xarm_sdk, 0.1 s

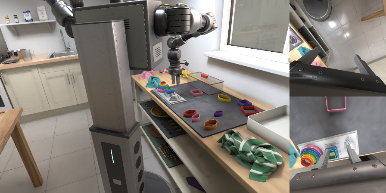R 490 -144 123, 3 -3 -100, -74 -67 0, 55. L 380 508 499, 0 0 -100, 0 100 0, 110. Base. Camera -730 -452 589, 83 38 -40, 39 -92 -8
right.set_servo_cartesian([489.8, -143.7, 123.0, 180.0, -2.3, -47.7])
right.set_gripper_position(422)
left.set_servo_cartesian([379.6, 507.9, 499.0, -179.9, 0.0, -180.0])
left.set_gripper_position(850)
base.move(0.0, 0.0, 0.0)

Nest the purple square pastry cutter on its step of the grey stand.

right.set_servo_cartesian([486.0, -201.4, 125.1, 179.4, -3.7, -49.1])
right.set_gripper_position(561)
left.set_servo_cartesian([379.7, 507.0, 499.1, -180.0, 0.0, -180.0])
